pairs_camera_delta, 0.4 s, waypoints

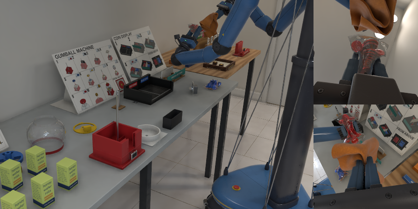R 344 -517 2185, -73 68 -10, -49 -41 77, 7. L 232 -441 2103, 52 -83 20, -71 -30 64, 30. Base. Camera 1508, 4 -92 -39

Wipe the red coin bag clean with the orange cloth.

R: position x=+28 y=+16 z=+27 rotation rx=+0.0 ry=-0.5 rz=-0.2 grip=-3 | L: position x=+12 y=+14 z=+14 rotation rx=+1.7 ry=-10.3 rz=+9.7 grip=-1 | base forward=+0 left=+0 turn_left=+0.0
